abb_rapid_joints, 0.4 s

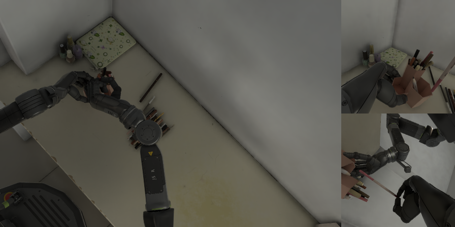R joints 75 25 -64 88 -37 42 20, 536 108 986, 53 85 0, -85 53 3, 0, tips 17 37 106, 19 54 108, 6 44 70, -10 41 62, -21 40 56. L joints 19 14 -16 125 -4 -76 84, 535 153 802, 53 -53 -67, -71 -71 0, 48, tips 16 -12 125, 20 -74 126, 4 -75 126, -12 -71 122, -28 -71 109. Torso joints 187. Camera 258 -246 1956, 34 13 -93, 70 -69 16
T_ROB_R: MoveAbsJ [74.5,24.9,-64.2,87.6,-36.8,41.5,19.8], vmax, fine, tool0;
T_ROB_R: g_MoveTo 0.0;
T_ROB_R: Set_thumb [17.5,36.8,106.1];
T_ROB_R: Set_index [18.9,53.6,107.8];
T_ROB_R: Set_middle [6.1,43.5,69.6];
T_ROB_R: Set_ring [-10.2,41.0,62.2];
T_ROB_R: Set_little [-21.1,40.2,56.0];
T_ROB_L: MoveAbsJ [18.8,13.8,-16.1,125.1,-3.5,-75.8,83.6], vmax, fine, tool0;
T_ROB_L: g_MoveTo 47.8;
T_ROB_L: Set_thumb [15.7,-11.8,124.8];
T_ROB_L: Set_index [20.4,-74.3,125.7];
T_ROB_L: Set_middle [4.1,-74.8,125.6];
T_ROB_L: Set_ring [-12.2,-71.0,121.6];
T_ROB_L: Set_little [-27.7,-71.3,109.2];
Set_torso [186.6];

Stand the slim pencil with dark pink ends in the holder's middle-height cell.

T_ROB_R: MoveAbsJ [73.2,23.7,-63.8,87.0,-37.5,41.3,17.2], vmax, fine, tool0;
T_ROB_R: Set_thumb [17.5,39.5,104.8];
T_ROB_R: Set_index [19.1,52.1,106.6];
T_ROB_R: Set_middle [6.0,43.5,69.4];
T_ROB_R: Set_ring [-10.5,41.2,62.0];
T_ROB_R: Set_little [-20.6,40.2,55.8];
T_ROB_L: g_MoveTo 33.2;
T_ROB_L: Set_thumb [15.5,-20.8,123.7];
T_ROB_L: Set_index [20.9,-70.9,124.6];
T_ROB_L: Set_middle [4.1,-71.0,124.7];
T_ROB_L: Set_ring [-12.7,-70.1,121.4];
T_ROB_L: Set_little [-27.6,-72.1,109.1];
